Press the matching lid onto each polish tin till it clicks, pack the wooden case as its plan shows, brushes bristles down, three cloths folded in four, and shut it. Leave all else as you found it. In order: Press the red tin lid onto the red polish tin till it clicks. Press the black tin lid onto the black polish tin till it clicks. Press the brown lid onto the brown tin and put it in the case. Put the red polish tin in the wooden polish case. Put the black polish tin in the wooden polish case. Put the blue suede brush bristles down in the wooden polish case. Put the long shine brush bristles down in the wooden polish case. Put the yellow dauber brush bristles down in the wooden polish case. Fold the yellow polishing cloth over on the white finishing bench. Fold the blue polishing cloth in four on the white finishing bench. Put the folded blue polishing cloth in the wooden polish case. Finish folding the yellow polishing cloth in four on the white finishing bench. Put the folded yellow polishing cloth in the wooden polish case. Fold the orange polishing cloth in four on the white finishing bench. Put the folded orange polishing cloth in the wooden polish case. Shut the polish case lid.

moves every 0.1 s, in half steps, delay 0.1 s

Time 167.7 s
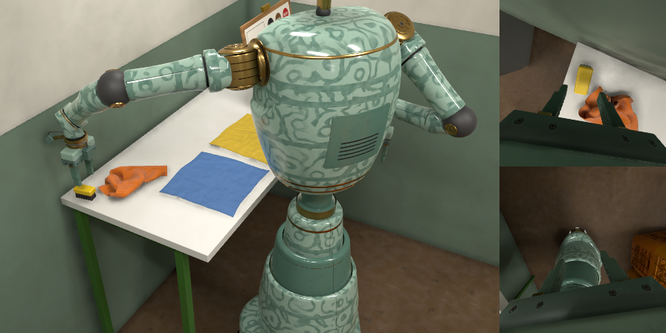C535 R605764641500600500592500461064e650694586 L371752594500600500533500594056e417654557

L499508502500498500497
L499516502
L497524500500498500496
L496530499
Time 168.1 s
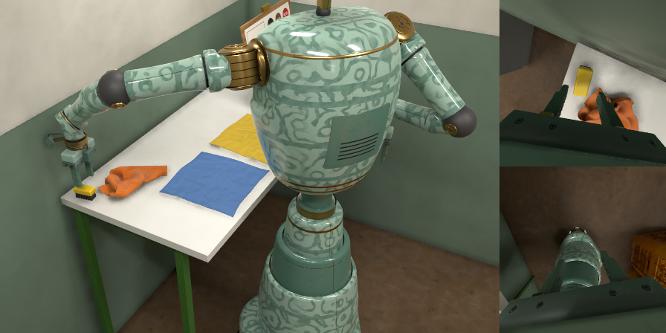C535 R605764641500600500592500461064e650694586 L371756594500600500532500595049e417656559

L494532500502498501500
L496530502
L496526502500498500497
L497518500500498500500
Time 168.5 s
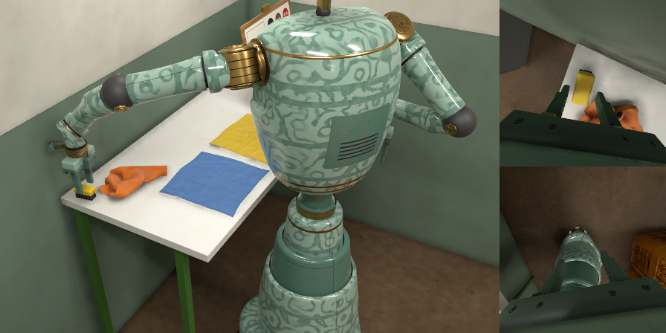C535 R605764641500600500592500461064e650694586 L370762594500600500531500595046e417661564

L498512499
hold
hold
hold
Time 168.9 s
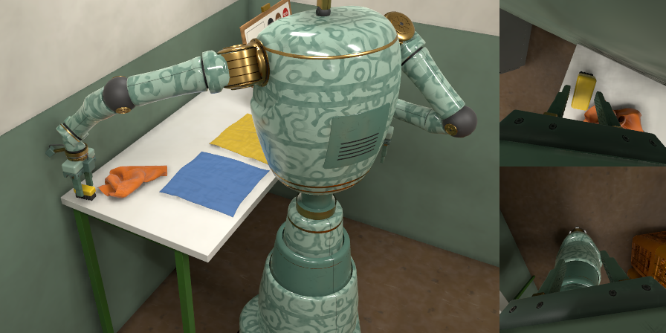C535 R605764641500600500592500461064e650694586 L370763594500600500530500595046e418662564

L500500500500500500460
L500500500500500500460
L500500500500500500469
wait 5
L502490501
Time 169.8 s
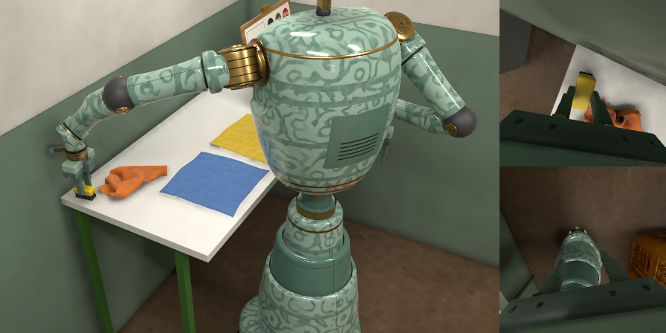C535 R605764641500600500592500461064e650694586 L369763594500600500530500595031e418662565

L503476500
L504454498
L508434499500502500500
L520424507500506500500
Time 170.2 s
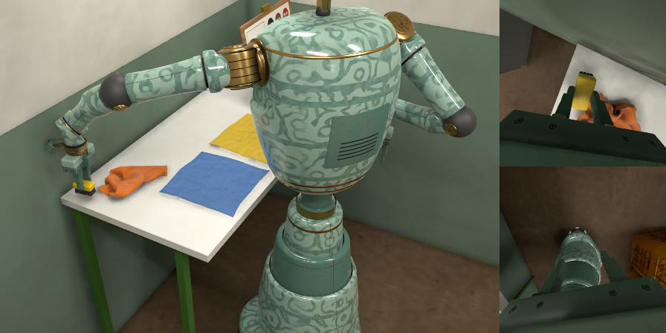C535 R605764641500600500592500461064e650694586 L371752594499600500531500595031e417656559

L535426514498510499500
L556448527498520499500
L574470537498530499500
L584484543498536499500e502486486
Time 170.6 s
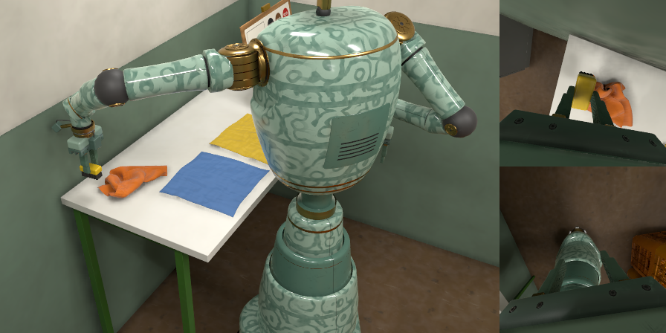C535 R605764641500600500592500461064e650694586 L383743600499600500547501588031e418650550

L589488547500536500500e498486499
L589490547501536498500e498490506
L589490547500536497500e499500507
L587490546498536499500e497504516
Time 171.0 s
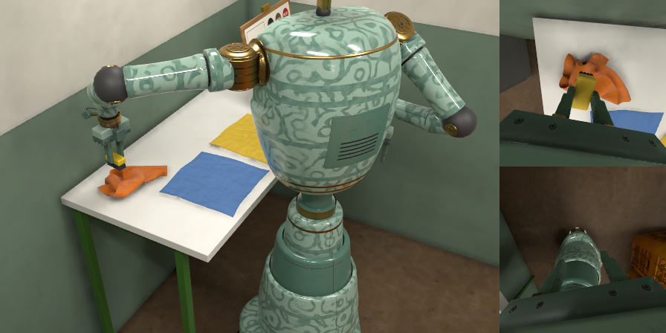C535 R605764641500600500592500461064e650694586 L399741609500600500566500575031e417648550

L589492547500536500500e495498525
L589490547501536498500e495498527
L589490547501536498500e494500535
L587490546500536500500
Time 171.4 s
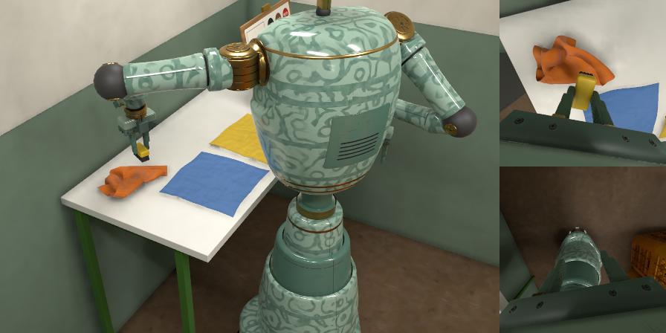C535 R605764641500600500592500461064e650694586 L420739620499600500585501553031e416648556

L589490547500536500500
L589488547498536499500
L589490547500536497500
L587490546501536498500
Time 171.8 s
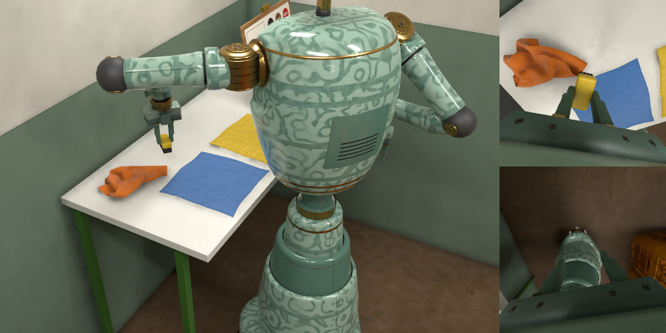C535 R605764641500600500592500461064e650695586 L436737628500600500595501532031e415648568

L587490546500536500500
L589488547500536500500
L590490545500536500500e515496584
L590490545501536498500e521494586
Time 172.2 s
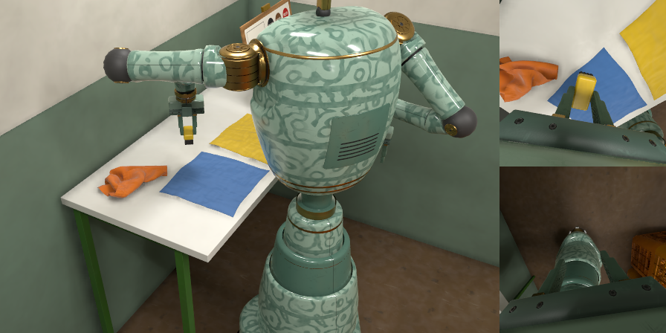C535 R605764641500600500592500461064e650695586 L454735638499600500600501507031e417649584

L589490547501536498500
L587488546500536500500
L587488546500536500500
L587488546501536498500
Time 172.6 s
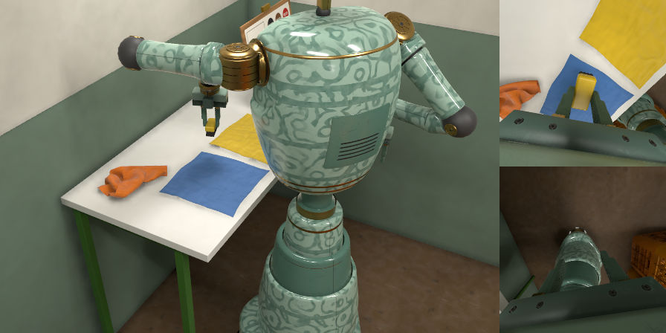C535 R605764641500600500592500461064e650694586 L472733647499600500598501480031e424648603

L589490544501536498500
L580490539500532500500
L568492534500528500500
L549494526501520498500
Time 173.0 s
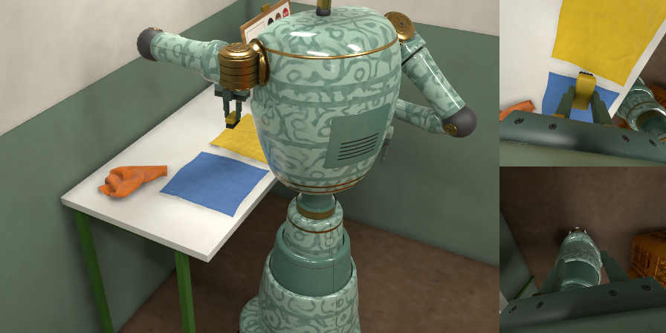C535 R605764641500600500592500461064e650694586 L489731656499600500591501458031e434649618

L530496515501512498500
L513496506
L504498501
hold
